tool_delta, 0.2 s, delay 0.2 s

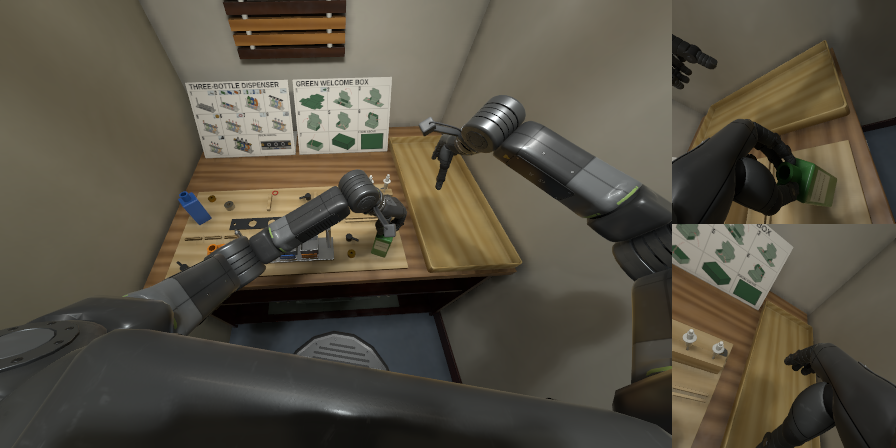R 277 418 469, 0 100 0, 20 0 98, 96, tips 15 -12 123, 21 106 124, 4 106 125, -13 107 122, -28 104 102. L 148 546 359, 0 100 0, -90 0 -43, 18, tips 14 -28 124, 25 -61 126, 6 -61 125, -10 -40 63, -21 -40 58. Base. Camera 691, 0 82 57, 100 0 0

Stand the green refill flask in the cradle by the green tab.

R500500500t500500500 L487526422500500497485t503482494i498510497m500508497r500500497l500500497 B500500500
